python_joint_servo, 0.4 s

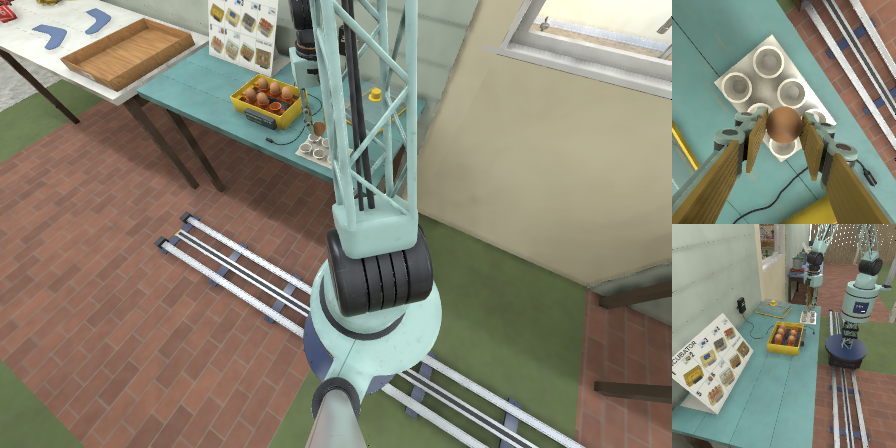R joints 48 32 123 -1 26 -3, 438 -463 133, -2 1 -100, 69 72 -1, 42. Torso joints 164. Base. Camera 13 153 735, 24 -43 -87, -87 -50 0
arm.servo_j([0.842, 0.561, 2.143, -0.025, 0.457, -0.052])
arm.gripper.move(0.042)
torso.move(0.164)
base.move(0.000, 0.000, 0.000)

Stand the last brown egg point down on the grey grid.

arm.servo_j([0.769, 0.641, 1.943, 0.001, 0.559, 0.000])
arm.gripper.move(0.039)
